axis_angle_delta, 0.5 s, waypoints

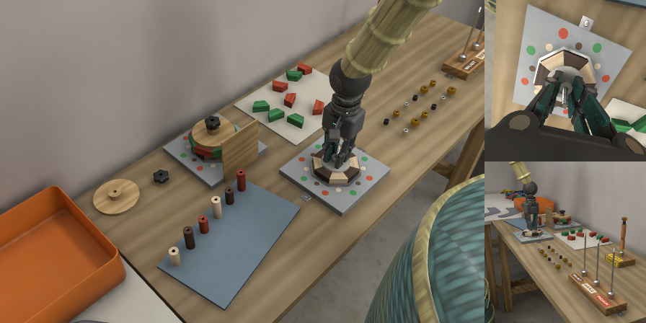R 618 -3 67, 1 -1 -100, 79 61 0, 20. Camera -131 351 865, 69 -11 -71, -18 -98 -2

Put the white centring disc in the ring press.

position: 0.0 0.0 0.0; gripper: 3.1
